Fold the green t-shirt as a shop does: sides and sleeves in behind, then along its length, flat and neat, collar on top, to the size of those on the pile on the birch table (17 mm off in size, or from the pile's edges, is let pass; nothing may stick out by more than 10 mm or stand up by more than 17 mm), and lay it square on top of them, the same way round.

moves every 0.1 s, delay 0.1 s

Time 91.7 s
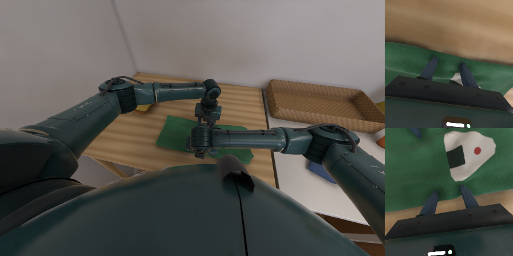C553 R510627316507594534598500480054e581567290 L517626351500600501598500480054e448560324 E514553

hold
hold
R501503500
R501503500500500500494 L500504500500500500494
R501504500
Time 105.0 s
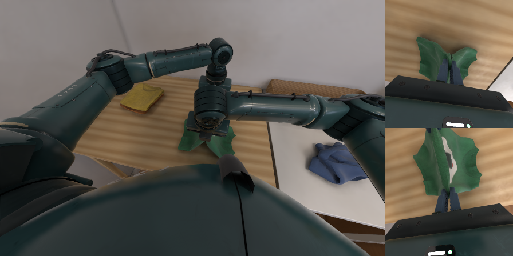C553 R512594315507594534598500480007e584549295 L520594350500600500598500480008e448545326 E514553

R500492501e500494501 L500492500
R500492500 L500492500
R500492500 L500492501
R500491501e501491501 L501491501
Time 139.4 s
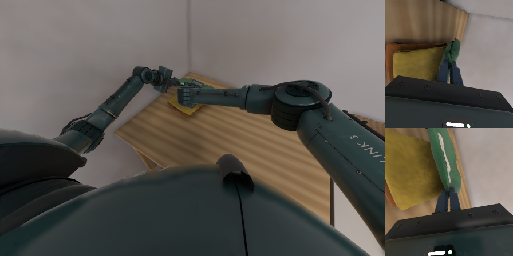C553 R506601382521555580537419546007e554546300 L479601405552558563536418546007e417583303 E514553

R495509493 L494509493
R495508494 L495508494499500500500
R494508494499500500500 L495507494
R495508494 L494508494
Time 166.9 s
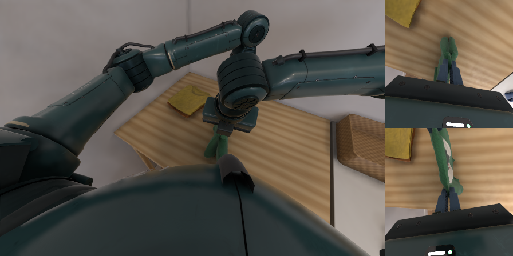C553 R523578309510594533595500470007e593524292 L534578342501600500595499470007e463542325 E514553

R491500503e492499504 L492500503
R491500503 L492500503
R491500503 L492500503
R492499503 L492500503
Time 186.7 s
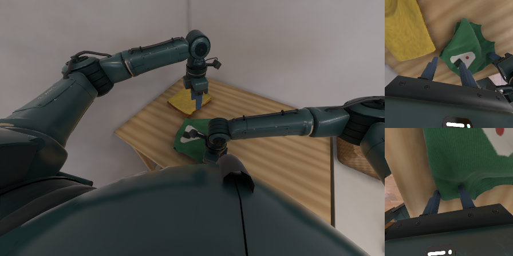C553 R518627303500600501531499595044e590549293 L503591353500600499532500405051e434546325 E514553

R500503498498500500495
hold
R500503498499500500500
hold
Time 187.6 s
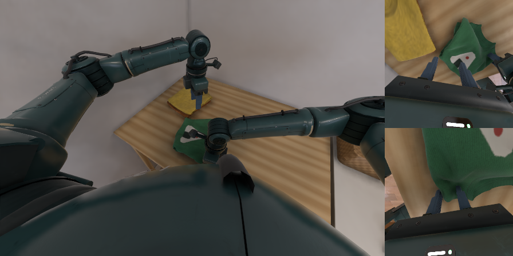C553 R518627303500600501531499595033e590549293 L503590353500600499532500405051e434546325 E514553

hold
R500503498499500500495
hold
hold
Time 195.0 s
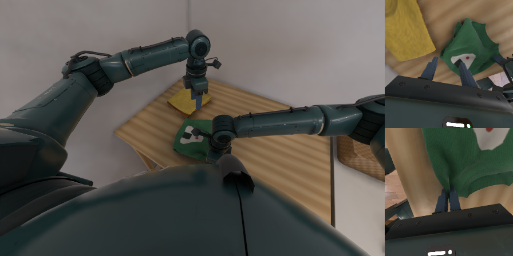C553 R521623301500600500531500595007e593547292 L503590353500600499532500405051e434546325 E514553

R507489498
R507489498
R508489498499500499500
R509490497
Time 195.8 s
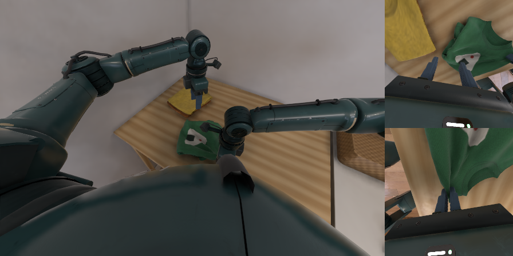C553 R528614299500600499531501595007e600541288 L503590353500600499532500405051e434546325 E514553

R512491497500499500500e510490493
R513491498
R514491497
R515491497
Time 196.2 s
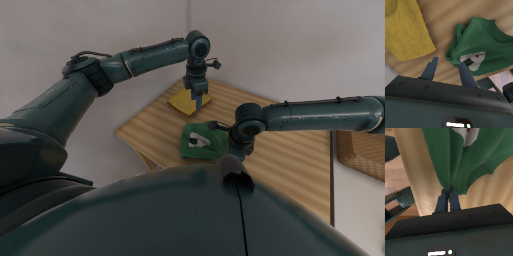C553 R534610298500600499530500595007e605538285 L503591353500600499532500405051e434546325 E514553

R516491498
R517491498
R517491497
R518492498
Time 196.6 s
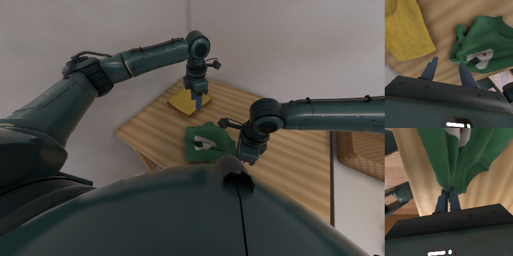C553 R541606297500600499530500595007e612535280 L503591353500600499532500405051e434546325 E514553

R519492498
R519492498
R519493498
R519494498
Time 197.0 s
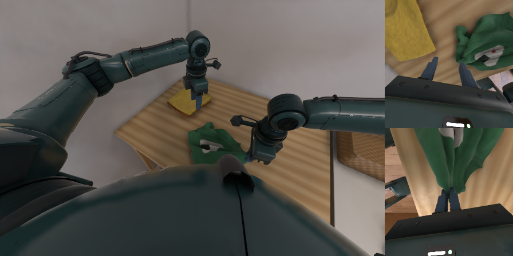C553 R550603297500600499531501595007e618533273 L503591353500600499532500405051e434546325 E514553

R519494497
R518494498
R518494498e510494483
R519495498
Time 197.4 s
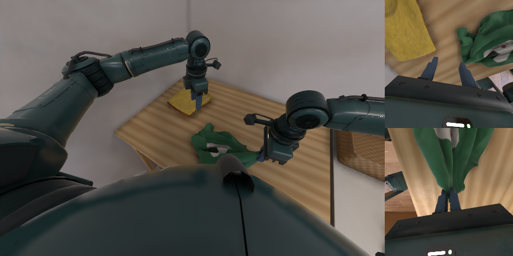C553 R558600296500600499530501595007e624532265 L503591353500600499532500405051e434546325 E514553

R518496498
R518497497
R518496497
R517496498
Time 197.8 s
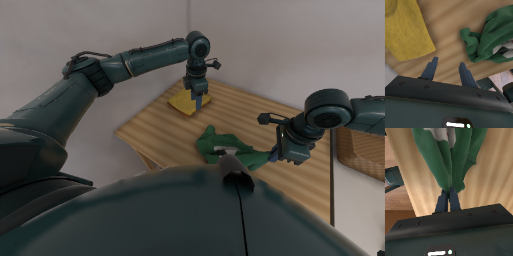C553 R566598295501600499531501595007e628531257 L503591353500600499532500405051e434546325 E514553

R517496498
R517497498
R517497499
R516497499
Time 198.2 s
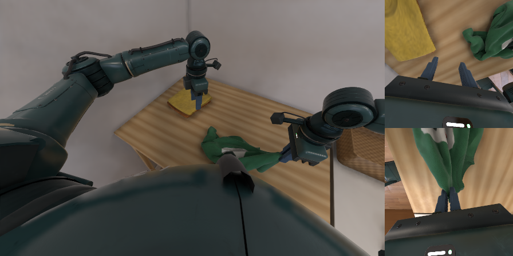C553 R573597294501600499530501595007e632531249 L503591353500600499532500405051e434546325 E514553

R516497498
R515497498
R515498499
R514498499
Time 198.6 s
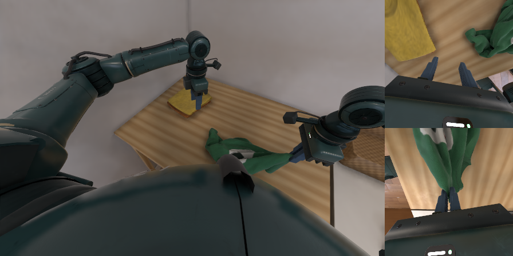C553 R580595294501600499530501595007e634531242 L503591353500600499532500405051e434546325 E514553

R514498499
R513498499
R513499498
R512499498
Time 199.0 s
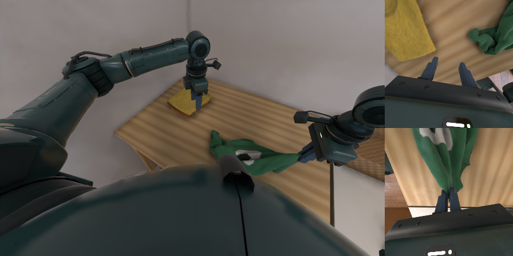C553 R586595293501600499530501595007e635532237 L503591353500600499532500405051e434546325 E514553

R511499499
R511499499
R510500499
R509500499
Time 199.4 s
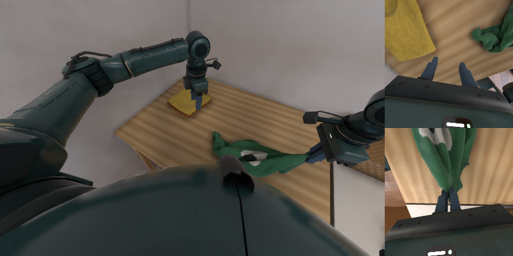C553 R591594293501600499531501595007e636532233 L503591353500600499532500405051e434546325 E514553

R508500499
R505500500
hold
hold
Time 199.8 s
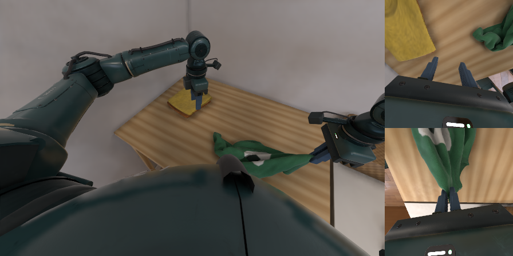C553 R594594293501600499531501595007e636533231 L503591353500600499532500405051e434546325 E514553

hold
R500500500500500501500
hold
hold
R499497501501500499500
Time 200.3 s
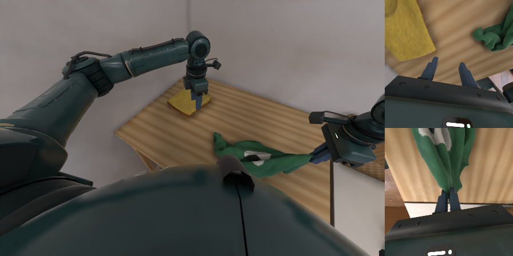C553 R594594293500600499530501595007e636533231 L503591353500600499532500405051e434546325 E514553

R497494503502500499500
R496493504502500500500
R496493504502500500500
R496492504502500499500
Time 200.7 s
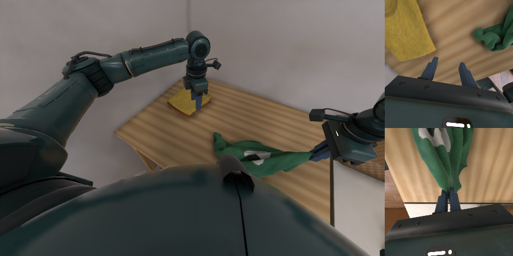C553 R593592294501600501531498595007e636532231 L503591353500600499532500405051e434546325 E514553

R496491505503500499500e499493503
R495490505503500499500
R495490505503500499500
R495490506503500499500
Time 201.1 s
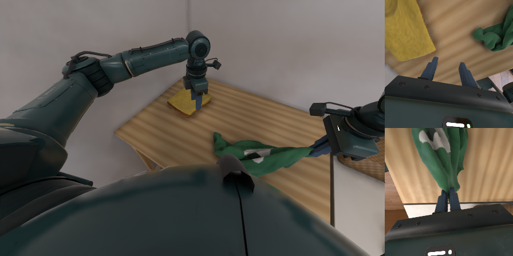C553 R591588296502600506530494595007e635530232 L503591353500600499532500405051e434546325 E514553

R495489507503500499500
R494488507503500499500
R494488507504500499500
R494488507504500499500
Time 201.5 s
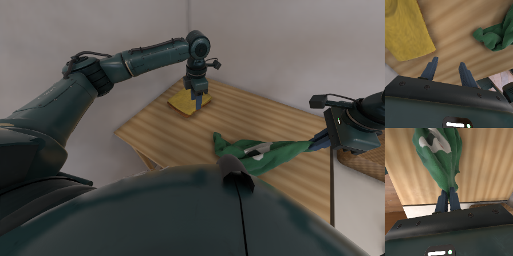C553 R588583299504599511530489595007e635528235 L503591353500600499532500405051e434546325 E514553

R493487508504500499500
R493486509504500499500
R493486509504500499500
R493486508504501499500
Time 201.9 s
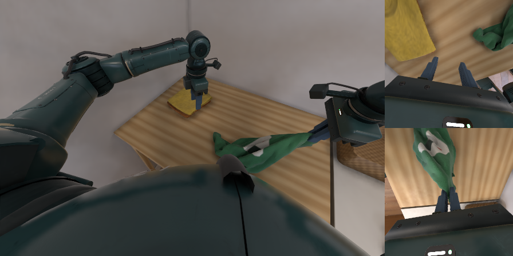C553 R585577303505598517530482594007e634526238 L503591353500600499532500405051e434546325 E514553

R493485509504500499500
R493484510505500499500
R492484510505500498500
R492484510505500498500
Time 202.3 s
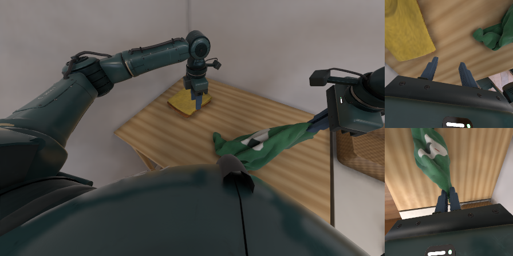C553 R582570307507597523530476592007e633524241 L503591353500600499532500405051e434546325 E514553

R492484510505500499500
R492484510505500499500
R492483511505500498500
R492483512505500498500
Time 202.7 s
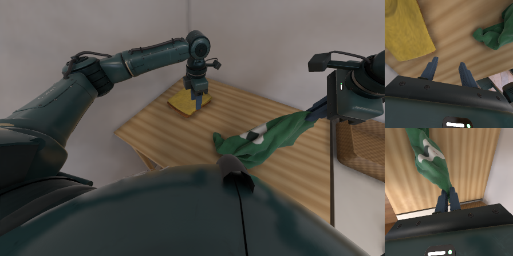C553 R578563311509595531529468590007e631520245 L503591353500600499532500405051e434546325 E514553

R492483512506500498500e494488509
R492483512507500498500
R492483512506500498500
R492483512506500498500
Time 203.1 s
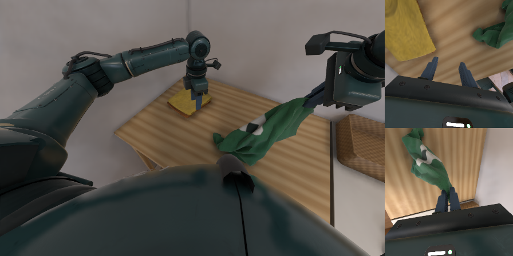C553 R575556316512591539528459587007e629516250 L503591353500600499532500405051e434546325 E514553

R492483513507500498500
R492483513507500498500
R492483513506500498500
R492483513506500498500
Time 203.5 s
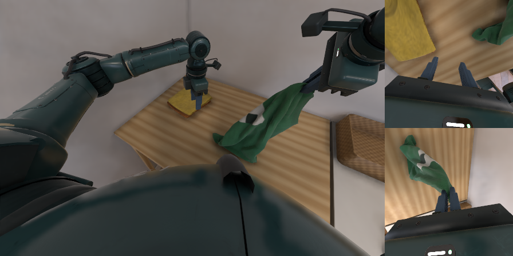C553 R571548322515587547527450582007e626512254 L503591353500600499532500405051e434546325 E514553

R492483513507500498500
R492483513507500498500
R492484513506500498500
R492484513506500498500e491489507
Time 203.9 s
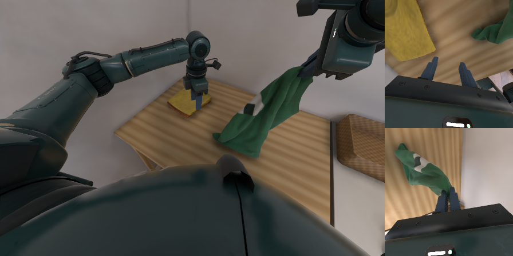C553 R567541327517581555526442577007e622509258 L503591353500600499532500405051e434546325 E514553

R493483512506500498500
R493483511506500498500
R493484511506500498500
R493484511506500498500
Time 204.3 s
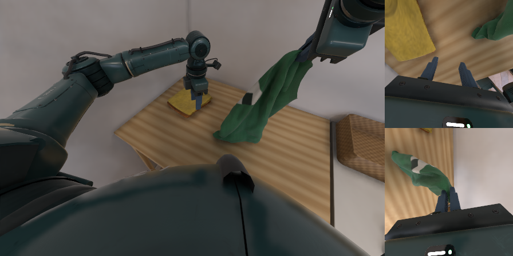C553 R564534333520576562524435572007e619505261 L503591353500600499532500405051e434546325 E514553

R493484510506500498500
R493484509506500498500
R493484509506500498500
R493485509506500498500
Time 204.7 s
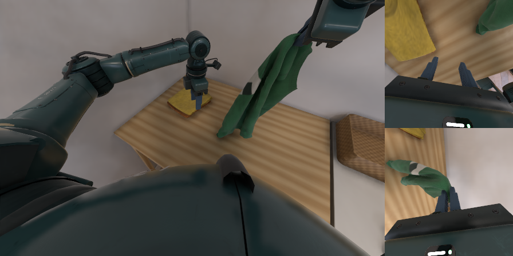C553 R561527337522569569522428566007e615502264 L503591353500600499532500405051e434546325 E514553

R494485508506500498500
R494485508506500498500
R494485507506500498500
R494486507505500499500e493491501
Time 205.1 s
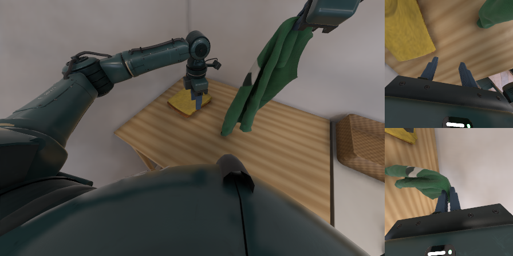C553 R558520340524562574520422559007e612499266 L503591353500600499532500405051e434546325 E514553

R495487506505500499500
R495487506505500498500
R495488506504500498500
R496489505504500499500
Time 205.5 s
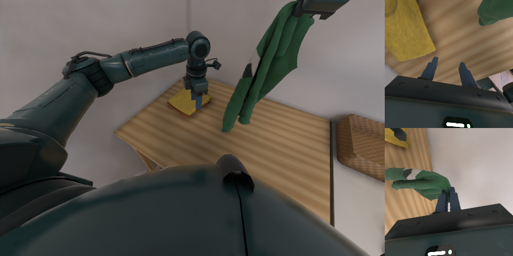C553 R555514343525557579518418554007e609496266 L503591353500600499532500405051e434546325 E514553

R496489505504500499500
R496490504504500499500
R496490504504500498500
R497491504504500499500
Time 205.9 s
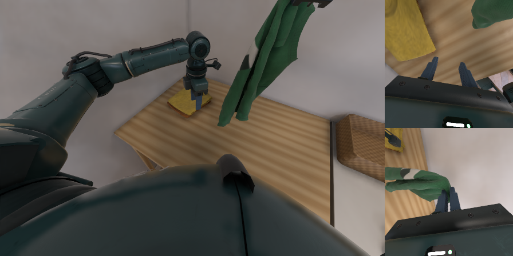C553 R554510345526552582517414549007e607494267 L503591353500600499532500405051e434546325 E514553

R497492504503500499500
R497492503503500499500
R497493503
R499496502501500500500
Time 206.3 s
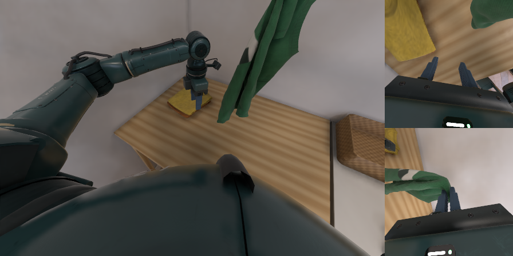C553 R552506347527547584515412545007e605493268 L503591353500600499532500405051e434546325 E514553

R500499500
hold
hold
hold
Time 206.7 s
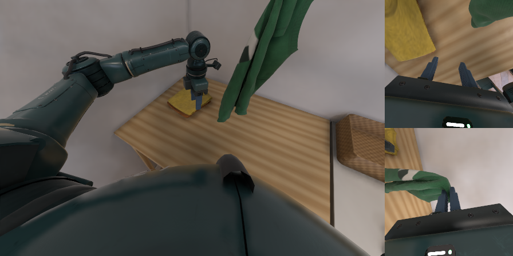C553 R552506347527547584515412545007e605493268 L503591353500600499532500405051e434546325 E514553

hold
hold
hold
hold
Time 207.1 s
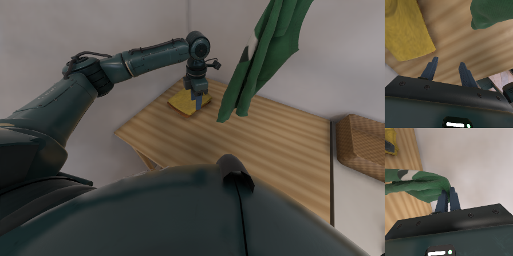C553 R552506347527547584515412545007e605493268 L503591353500600499532500405051e434546325 E514553

hold
hold
hold
hold
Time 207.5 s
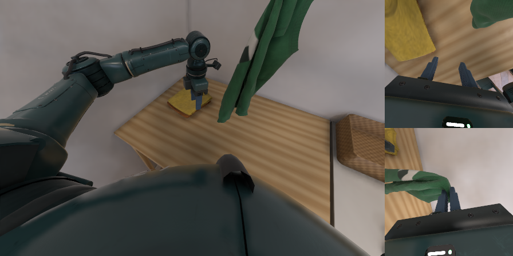C553 R552506347527547584515412545007e605493268 L503591353500600499532500405051e434546325 E514553

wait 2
R498500498
R497500496
R496500495
R496500495
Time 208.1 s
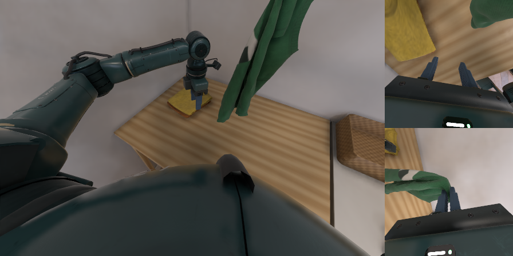C553 R551506346527547584515412545007e605492268 L503591353500600499532500405051e434546325 E514553

R496501495
R497502495500500499500
R497502495
R497502495
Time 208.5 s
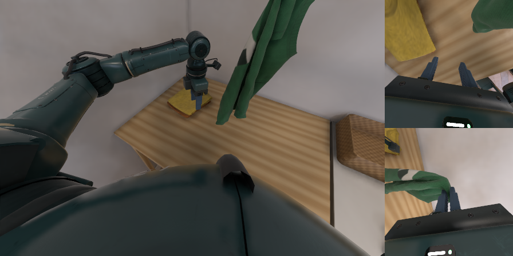C553 R550507344527547584515412545007e604492268 L503591353500600499532500405051e434546325 E514553

R497503496
R497503497
R498504498
R499505499
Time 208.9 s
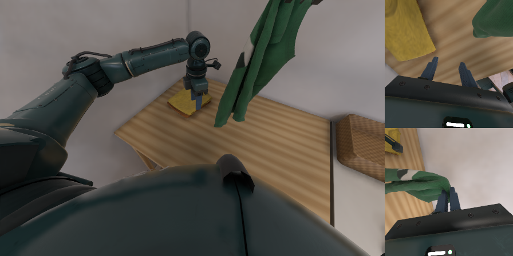C553 R549508342527547584515412545007e604492268 L503591353500600499532500405051e434546325 E514553

R500506501
R500507503
R500509504
R500511506
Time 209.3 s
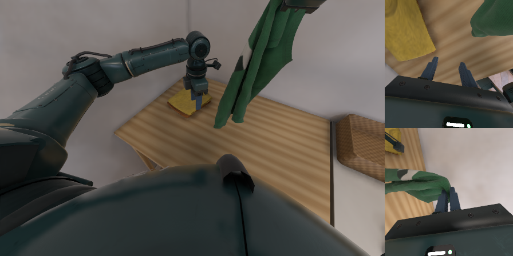C553 R549511343527547584515412545007e604493269 L503591353500600499532500405051e434546325 E514553

R501512508e499503503
R502513509e499503503
R502513510
R503515510
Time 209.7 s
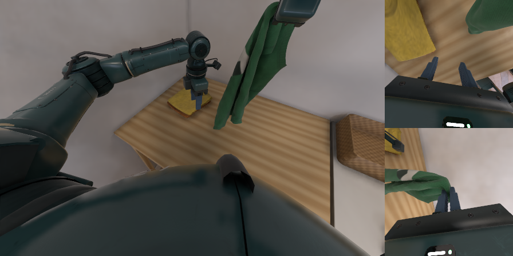C553 R549516346527547584514412545007e604494271 L503591353500600499532500405051e434546325 E514553

R503515510
R502514510
R502513510
R502513510
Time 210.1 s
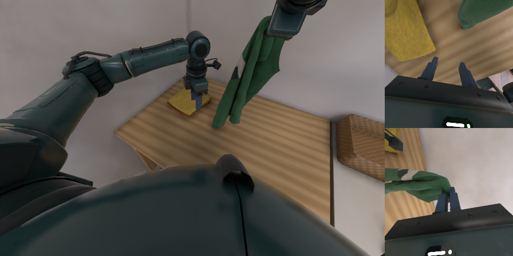C553 R550523351527547584514412545007e604498273 L503591353500600499532500405051e434546325 E514553

R503513510
R503513509
R503513509
R502512510
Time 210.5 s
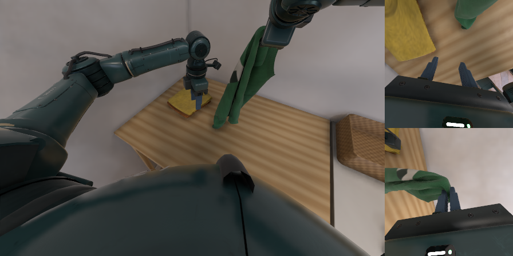C553 R551528355527547584514412545007e604501275 L503591353500600499532500405051e434546325 E514553

R503512511
R503512510
R503511510e498503503
R503511510
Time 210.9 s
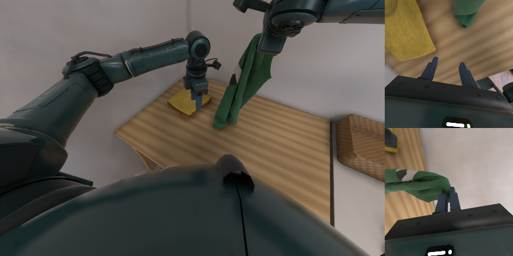C553 R552534360527547584514412545007e604504277 L503591353500600499532500405051e434546325 E514553

R503511510
R503511509
R503511509
R502510509
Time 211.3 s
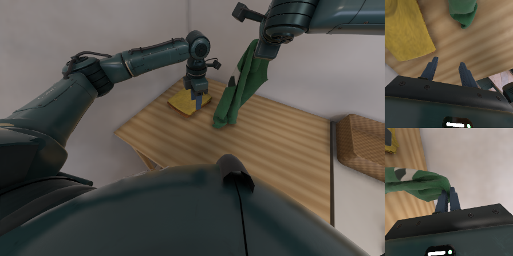C553 R554539364527547584514412545007e604506279 L503591353500600499532500405051e434546325 E514553

R502509509
R503509509
R503509508
R503508507
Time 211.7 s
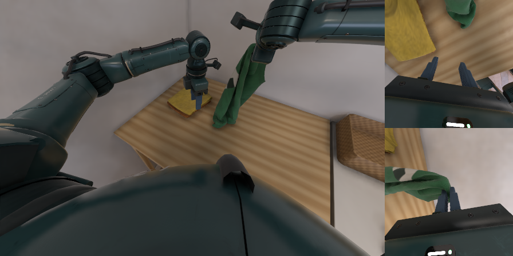C553 R555543368527547584514412545007e603509281 L503591353500600499532500405051e434546325 E514553

R502507507
R502507507
R502506507
R502505505500501500500
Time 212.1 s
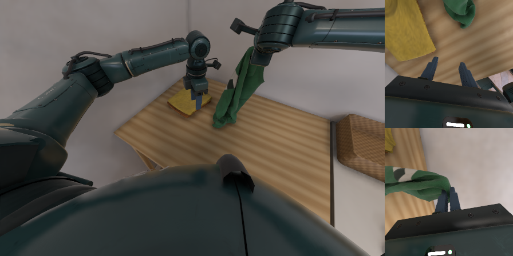C553 R556546371527547584514412545007e603511282 L503591353500600499532500405051e434546325 E514553

R501503503
hold
hold
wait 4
R502500500
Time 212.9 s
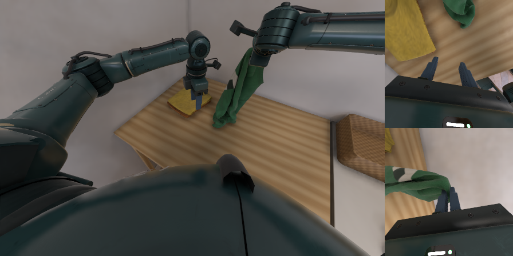C553 R556547372528547584515412545007e602512283 L503591353500600499532500405051e434546325 E514553

R504500500
R505501500
R507501501
R509502501
